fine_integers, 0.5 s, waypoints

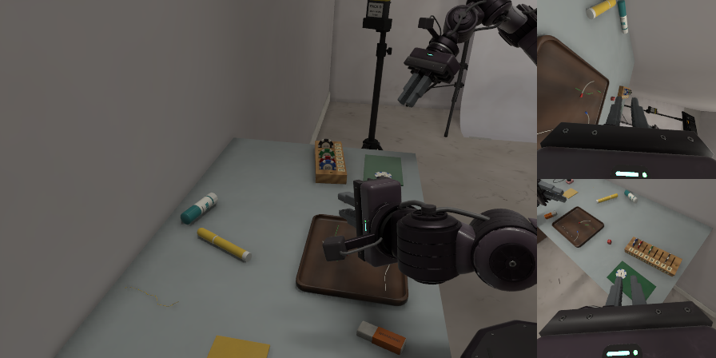R 498 -99 170, 48 47 -74, 70 -71 0, 14. L 603 329 117, 46 -84 -28, 16 -23 96, 16. Camera 591 946 462, 19 -87 -44, -98 -22 0
49843,-9942,17022,-25044,-10225,-9590,1397,60267,32941,11723,18012,4891,3311,1600

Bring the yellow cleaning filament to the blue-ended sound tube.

49912,-10011,16984,-25043,-10210,-9591,1396,59127,31743,9142,23084,1363,9043,1600
